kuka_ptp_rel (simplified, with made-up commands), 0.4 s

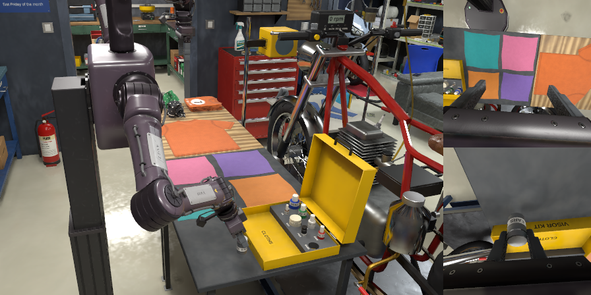R joints -8 63 -37 120 -26 -50 88, 369 -247 86, 42 0 -91, 0 100 0, 33. L joints 15 143 0 113 -84 55 108, 327 407 556, 0 0 -100, 0 100 0, 110. Torso joints 892. Base. Camera -23 -1205 897, 28 86 -42, 95 -30 2

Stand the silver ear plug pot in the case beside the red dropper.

R: PTP_REL {A1 9.18, A2 -4.55, A3 6.45, A4 -2.77, A5 -21.44, A6 0.94, A7 10.57}
R: GRIP(25.8)
L: PTP_REL {A1 -0.16, A2 0.10, A3 0.08, A4 -0.16, A5 -0.02, A6 0.09, A7 -0.07}
